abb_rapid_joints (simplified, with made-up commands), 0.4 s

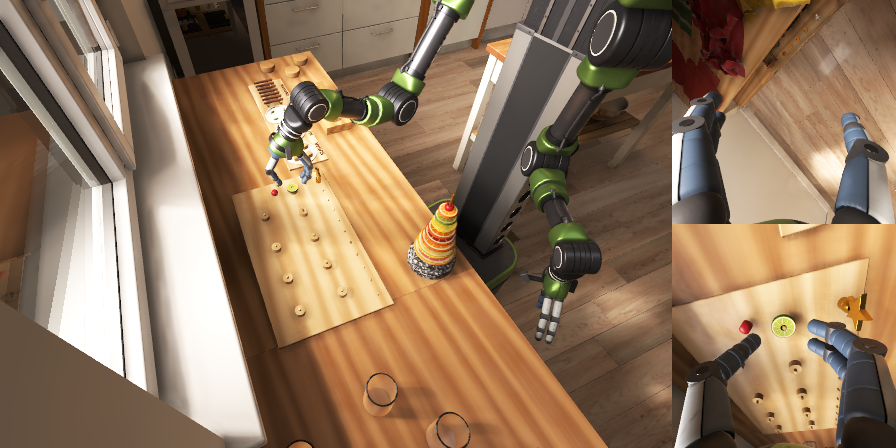R joints -7 28 93 -13 -82 -157, 671 -165 899, 2 7 -100, -95 30 0, 51, tips 0 -35 146, 12 34 146, -12 34 146. L joints 48 -14 115 -10 -112 -15, 289 477 717, 31 34 -89, -76 -47 -45, 126, tips 0 75 145, 12 -74 147, -12 -74 147. Torso joints 555. Base. Camera 956 523 1640, -33 -52 -79, -84 54 0
T_ROB_R: MoveAbsJ [-6.8,27.5,93.1,-12.6,-82.3,-156.7], v10, fine, tool0;
T_ROB_R: g_MoveTo 51.5;
T_ROB_R: Set_thumb [0.0,-34.8,145.8];
T_ROB_R: Set_index [11.5,33.8,146.5];
T_ROB_R: Set_middle [-11.5,33.8,146.4];
T_ROB_L: MoveAbsJ [48.1,-14.4,114.6,-9.8,-111.5,-15.3], v10, fine, tool0;
T_ROB_L: g_MoveTo 126.1;
T_ROB_L: Set_thumb [0.0,75.2,145.4];
T_ROB_L: Set_index [11.5,-74.1,146.5];
T_ROB_L: Set_middle [-11.5,-74.1,146.5];
Set_torso [554.8];
Set_base [0.0,0.0,0.0];

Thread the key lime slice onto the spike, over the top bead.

T_ROB_R: MoveAbsJ [-6.9,26.0,90.3,-12.8,-78.2,-155.7], v80, fine, tool0;
T_ROB_R: g_MoveTo 35.2;
T_ROB_R: Set_thumb [0.0,-25.2,145.8];
T_ROB_R: Set_index [11.5,25.4,146.5];
T_ROB_R: Set_middle [-11.5,25.5,146.5];
Set_base [-0.2,0.0,0.0];
